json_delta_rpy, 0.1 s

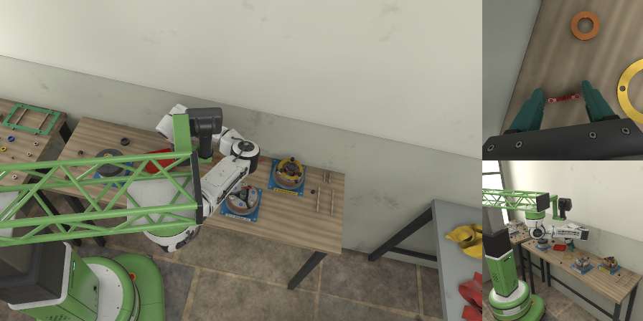R 420 472 16, 38 5 -92, 15 -99 0, 61. Base. Camera 374 -378 1313, 16 52 -84, 98 -15 10

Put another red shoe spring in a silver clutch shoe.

{"arm": {"position": {"x": 0.2, "y": -0.6, "z": -0.3}, "rotation": {"roll": 0.1, "pitch": 0.0, "yaw": 0.0}, "grip": 0.49}}
